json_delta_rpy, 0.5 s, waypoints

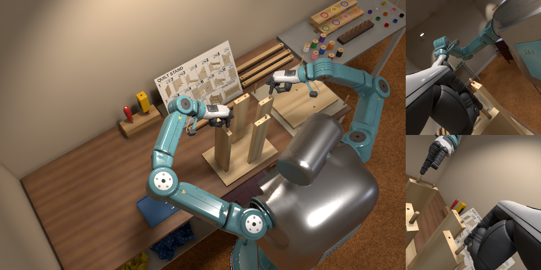R 429 -173 1218, 20 28 -94, 74 59 33, 0, tips 21 44 80, 18 48 125, 6 43 75. L 405 66 1218, -19 -28 -94, 28 90 -33, 0, tips 21 -44 81, 18 -48 124, 6 -43 74. Base. Camera -164 540 2397, 43 -27 -86, -57 -82 -2

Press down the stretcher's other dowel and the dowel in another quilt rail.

{"right": {"position": {"x": 1.8, "y": 1.4, "z": -18.1}, "thumb": {"thumb_x": 0.0, "thumb_y": 0.1, "thumb_z": -0.3}, "index": {"index_x": 0.0, "index_y": -0.4, "index_z": -0.2}, "middle": {"middle_x": -0.1, "middle_y": 0.2, "middle_z": 0.0}}, "left": {"position": {"x": -1.0, "y": -1.2, "z": -17.4}, "rotation": {"roll": -0.1, "pitch": -0.1, "yaw": 0.0}, "thumb": {"thumb_x": 0.7, "thumb_y": 0.5, "thumb_z": -0.7}, "index": {"index_x": -1.0, "index_y": -1.0, "index_z": 0.0}, "middle": {"middle_x": 0.0, "middle_y": 0.0, "middle_z": -0.1}}, "base": {"forward": -0.1, "left": 0.0, "turn_left": 0.0}}
